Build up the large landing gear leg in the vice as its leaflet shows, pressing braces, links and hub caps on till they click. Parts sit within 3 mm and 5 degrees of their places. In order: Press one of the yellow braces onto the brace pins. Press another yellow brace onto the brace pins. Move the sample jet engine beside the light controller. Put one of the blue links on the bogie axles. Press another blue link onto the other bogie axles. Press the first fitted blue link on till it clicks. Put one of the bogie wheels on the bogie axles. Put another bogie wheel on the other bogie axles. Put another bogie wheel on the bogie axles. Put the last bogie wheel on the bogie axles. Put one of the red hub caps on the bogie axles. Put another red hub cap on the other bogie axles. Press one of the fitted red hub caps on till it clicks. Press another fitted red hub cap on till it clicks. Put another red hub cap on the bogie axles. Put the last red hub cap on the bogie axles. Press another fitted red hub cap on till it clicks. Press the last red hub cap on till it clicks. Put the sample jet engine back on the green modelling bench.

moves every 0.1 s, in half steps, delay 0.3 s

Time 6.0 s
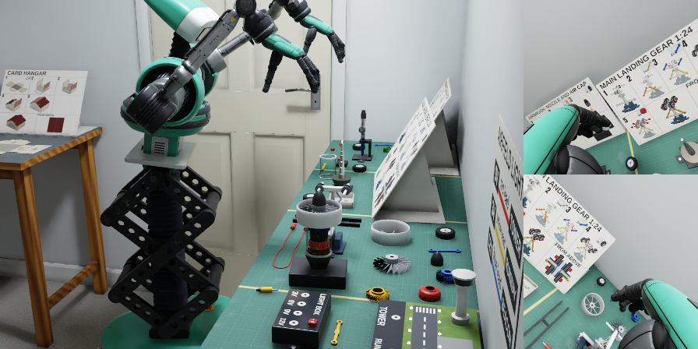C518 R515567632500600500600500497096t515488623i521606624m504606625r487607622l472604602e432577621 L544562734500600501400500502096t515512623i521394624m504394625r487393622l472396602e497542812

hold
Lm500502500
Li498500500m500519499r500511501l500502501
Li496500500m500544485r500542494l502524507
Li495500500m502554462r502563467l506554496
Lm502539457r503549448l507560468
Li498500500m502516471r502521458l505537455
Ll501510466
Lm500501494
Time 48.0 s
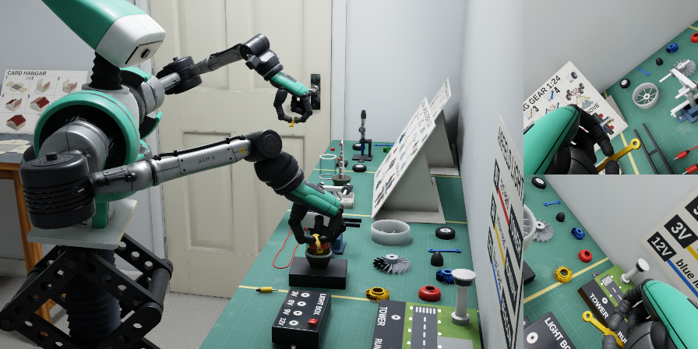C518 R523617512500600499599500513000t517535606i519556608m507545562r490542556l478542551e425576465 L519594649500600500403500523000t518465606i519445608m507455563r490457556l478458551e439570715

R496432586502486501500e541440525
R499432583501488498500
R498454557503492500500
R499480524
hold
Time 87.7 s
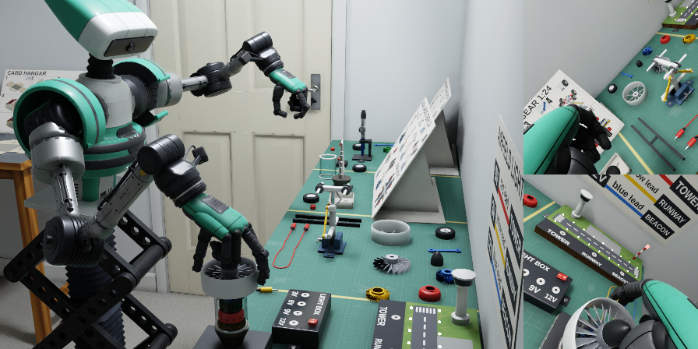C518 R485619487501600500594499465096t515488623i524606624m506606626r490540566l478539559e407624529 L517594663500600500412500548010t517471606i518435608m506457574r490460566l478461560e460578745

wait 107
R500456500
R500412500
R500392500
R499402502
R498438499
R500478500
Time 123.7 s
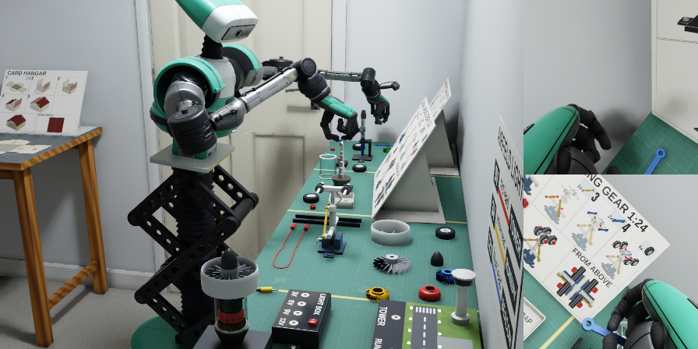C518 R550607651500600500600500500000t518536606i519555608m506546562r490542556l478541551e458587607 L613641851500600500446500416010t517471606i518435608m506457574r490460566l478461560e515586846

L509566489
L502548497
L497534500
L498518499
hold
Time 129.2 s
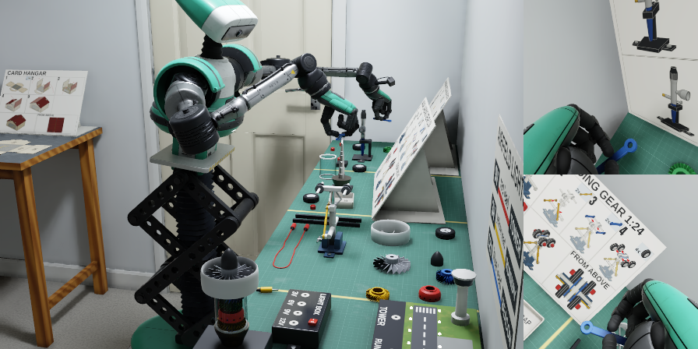C518 R550604651500600500600500500000t517536607i519555608m506546562r490543556l478542551e459587607 L610632836501600500431501428000t517465606i519445608m506455562r490458556l478458551e513585847

R500490500 L470426431499534502500
R500490500 L470426431499534502500
R500490500 L470428428500536500500
R500490500 L470434425500536500500
R500492500 L468446424499536502500
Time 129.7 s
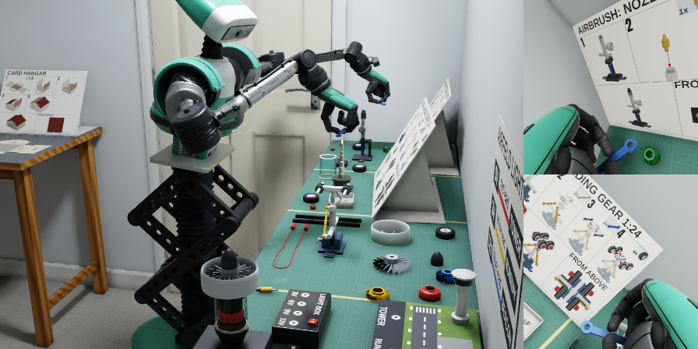C518 R550602651500600500600500500000t517536607i519555608m506546562r490543556l478542551e460587607 L603613818501600500412501453000t517465606i519445608m506455562r490458556l478458551e509581850

R501492498 L468458424499536502500e512490494
R501490498 L468472427500536500500
R500490500 L468480427500536500500
R500490500 L468488424499538502500
R500490500 L468492424499538502500
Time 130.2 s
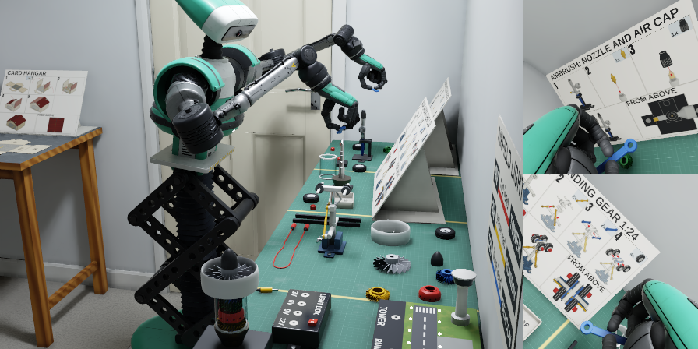C518 R550600651500600500600500500000t517536607i519555608m506546562r490543556l478542551e461586607 L594598798500600500401500484000t517465606i519445608m506455562r490458556l478458551e511579849

R500490500 L467496426500536500500
R500492500 L467496426500536500500
R500492500 L470496425499536502500
R500490500 L470496425497536500500
R500490500 L468496424498536499500
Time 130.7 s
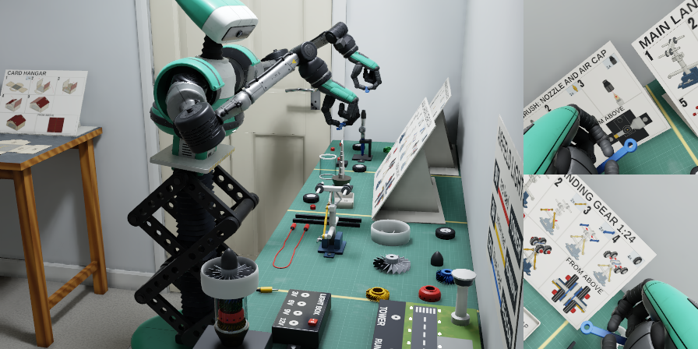C518 R550597651500600500600500500000t517536607i519555608m506546562r490543556l478542551e462586607 L586596777500600501402500519000t517465606i519445608m506455562r490458556l478458551e515579847

R500492500 L470494431500534500500
R500494500 L481496457500520500500
hold
hold
L500500503499500502500
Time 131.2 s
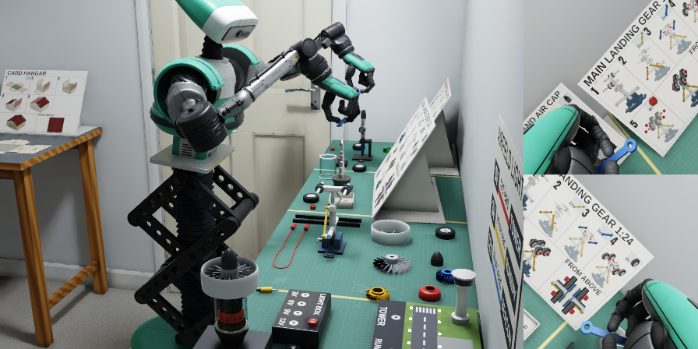C518 R550595651500600500600500500000t517536607i519555608m506546562r490543556l478542551e463586608 L578594758500600501413500549000t517465606i519445608m506455562r490458556l478458551e522580841

hold
hold
hold
hold
hold
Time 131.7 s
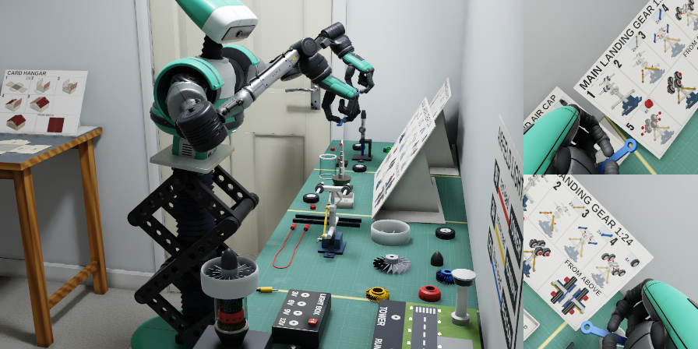C518 R550595651500600500600500500000t517536607i519555608m506546562r490543556l478542551e463586608 L578595758500600500413500550000t517465606i519445608m506455562r490458556l478458551e523581840

R497500500
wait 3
B500499500
B499494500
L498498499 B498488500
B497481500
B496475500
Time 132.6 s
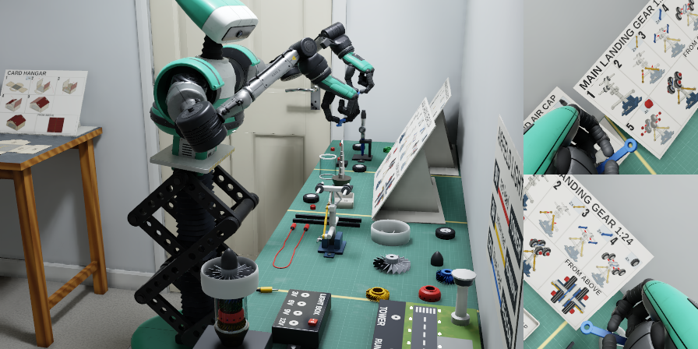C518 R550595651500600500600500500000t517536607i519555608m506546562r490543556l478542551e463586607 L578595757500600500413500550000t517465606i519445608m506455562r490458556l478458551e523581840

B495469500
Lt501494497i501504499r500499500 B494464500
B493459501
B492454501
B492450500
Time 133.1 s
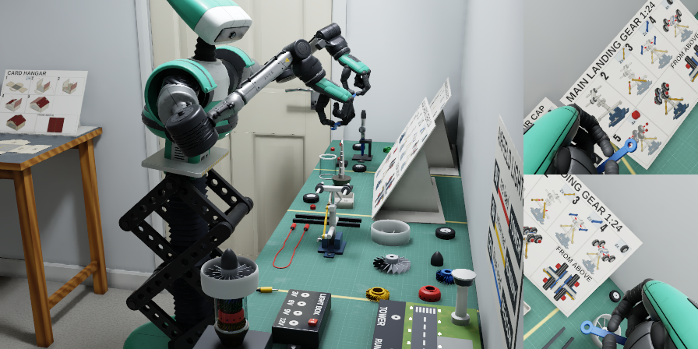C518 R545595639500600500600500500000t517536607i519555608m506546562r490543556l478542551e458586597 L572595745500600500413500550000t517465606i519445608m506455562r490458556l478458551e518581830

B491447500
B491445500
B491443500
B491442500
B490442500
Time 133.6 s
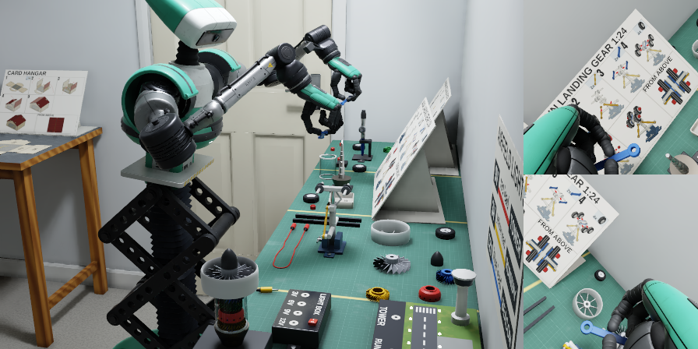C518 R534595615500600500600500501000t517536607i519555608m506546562r490543556l478542551e448586574 L561595721500600500413500549000t517464606i519445609m506455562r490457556l478458551e508581806

B490442500
B491444501
B491446501
B491448500
B492452500
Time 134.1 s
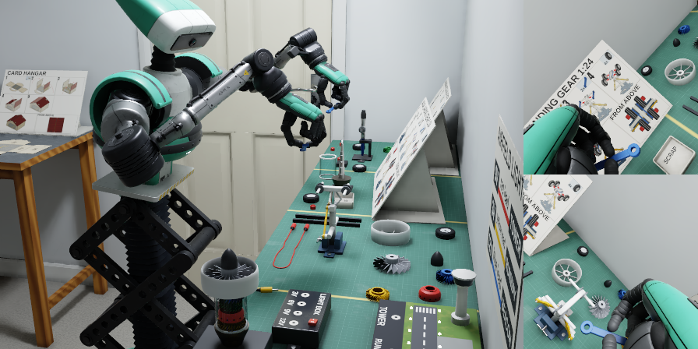C518 R521595586500600500600500501000t517536607i519555608m506546562r490543556l478542551e435586545 L548594692500600500413500549000t517464606i519445609m506455562r490457556l478458551e495581778

B493456500
B494461500
B495466500
B495472500
B496477500
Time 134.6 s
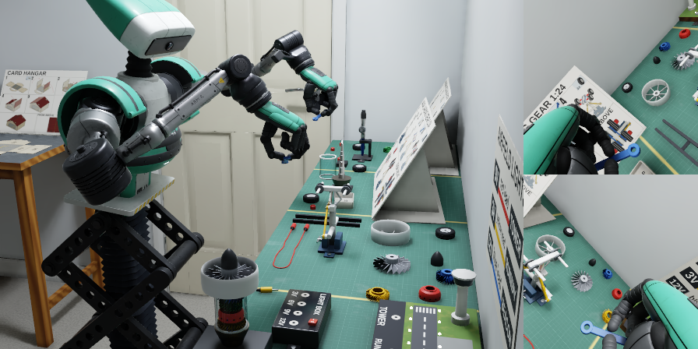C518 R510595562500600501600500501000t517536607i519555608m506546562r490543556l478542551e425586520 L538594668500600500413500549000t517464606i519445609m506455562r490457556l478458551e484581753

B497484500
Lt501496498i501505497 B499490500
hold
hold
hold
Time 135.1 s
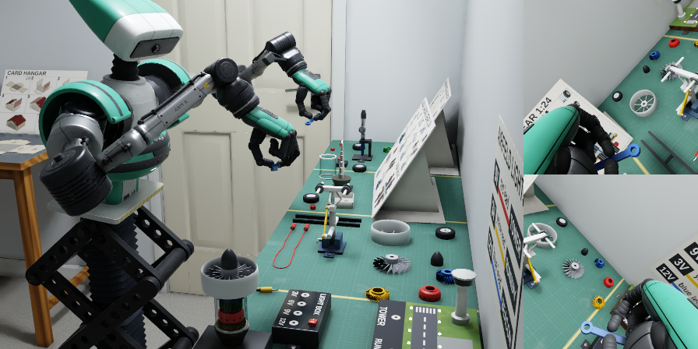C518 R505595550500600501600500501000t517536607i519555608m506546562r490543556l478542551e419586507 L532594656500600500413500549000t517464606i519445609m506455562r490457556l478458551e478581740

hold
hold
hold
hold
hold
